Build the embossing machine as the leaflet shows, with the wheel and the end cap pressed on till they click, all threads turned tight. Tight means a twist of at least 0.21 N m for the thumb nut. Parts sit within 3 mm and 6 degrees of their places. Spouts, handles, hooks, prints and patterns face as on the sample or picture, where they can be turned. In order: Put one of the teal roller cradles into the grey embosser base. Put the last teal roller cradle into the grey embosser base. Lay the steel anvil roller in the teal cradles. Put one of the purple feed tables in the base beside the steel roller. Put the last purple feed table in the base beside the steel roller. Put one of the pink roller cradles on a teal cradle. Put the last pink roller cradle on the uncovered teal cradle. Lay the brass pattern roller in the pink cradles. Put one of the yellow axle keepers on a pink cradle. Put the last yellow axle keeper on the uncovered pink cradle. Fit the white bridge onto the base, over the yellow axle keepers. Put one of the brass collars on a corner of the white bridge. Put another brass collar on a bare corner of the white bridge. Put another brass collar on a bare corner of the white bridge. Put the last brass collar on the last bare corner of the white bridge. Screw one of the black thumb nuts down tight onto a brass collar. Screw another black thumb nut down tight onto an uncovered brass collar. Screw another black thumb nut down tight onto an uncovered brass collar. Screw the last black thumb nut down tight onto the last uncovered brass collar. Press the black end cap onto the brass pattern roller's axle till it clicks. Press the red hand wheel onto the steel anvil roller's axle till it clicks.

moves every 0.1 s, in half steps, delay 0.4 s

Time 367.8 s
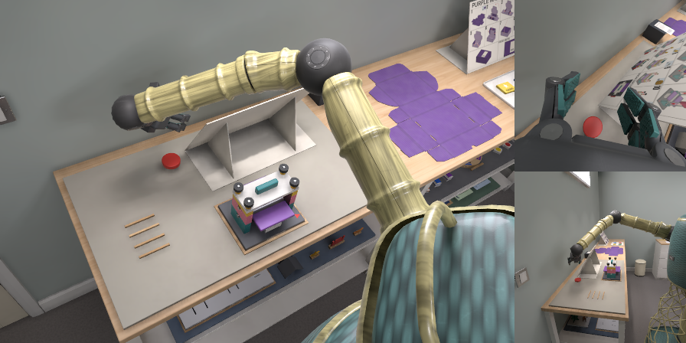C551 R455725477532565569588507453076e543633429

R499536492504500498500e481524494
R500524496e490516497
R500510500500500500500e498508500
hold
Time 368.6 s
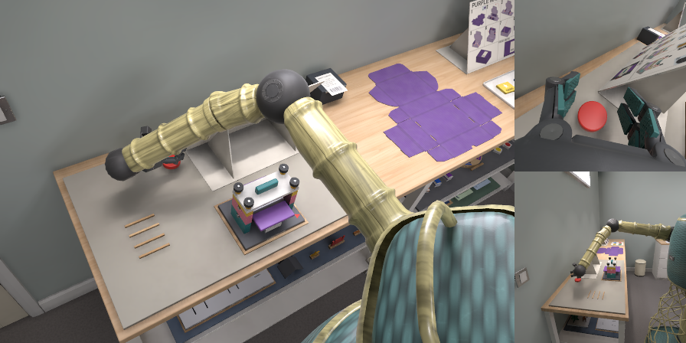C551 R453749471540550576588500453076e527648424

R500518498
R500530500500500498500
R500536500
R500536498e492532501
R500534498
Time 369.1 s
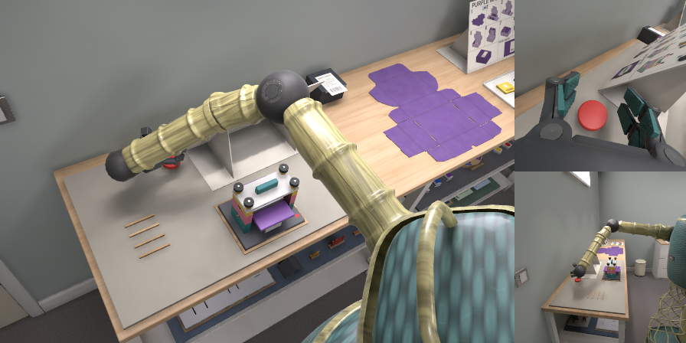C551 R453750470540551576588500453076e527648424

R502526500
R500514500
R500508498
R500504498
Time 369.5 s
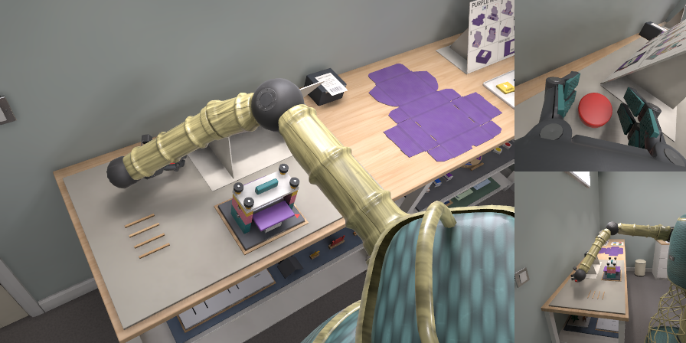C551 R453758470541550576588499453076e525654424

hold
R500500500500500500472
hold
hold
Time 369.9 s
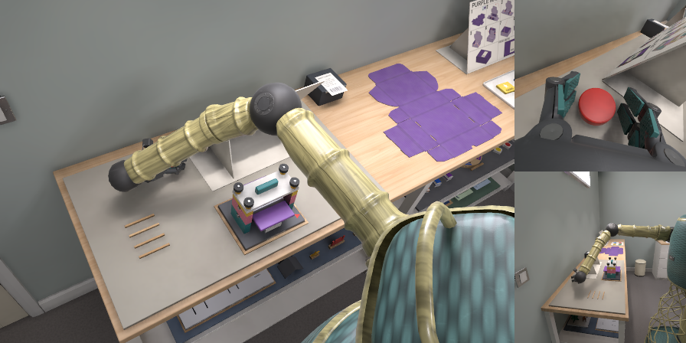C551 R454761470541550576588500453076e524657424

hold
hold
hold
R500488498
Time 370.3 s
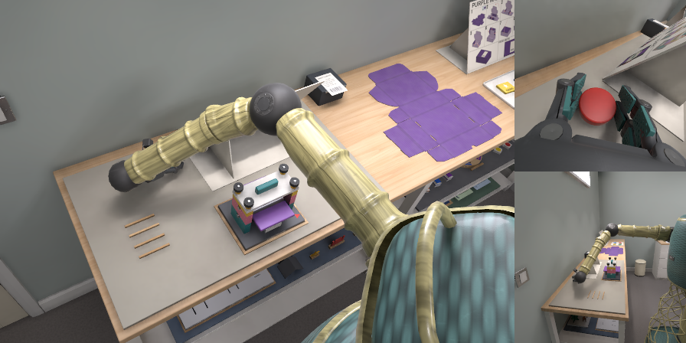C551 R453761470541550576588500453058e524657424

R502474496498500502500
R507452489494502504500
R513434483490506505500e537448515
R518414476485508507500e554438522
R522400472481508510500e566428523
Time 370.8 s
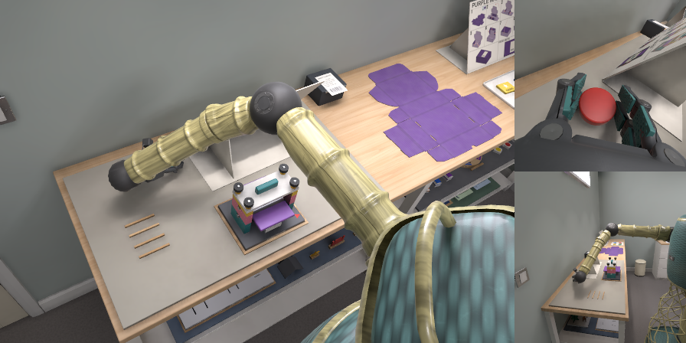C551 R453760470540550576588500453057e524656424

R525392468479508512500e570424520
R525390466479510512500e572428516
R523390468479510512500e571434512
R523390468479510512500e571440510
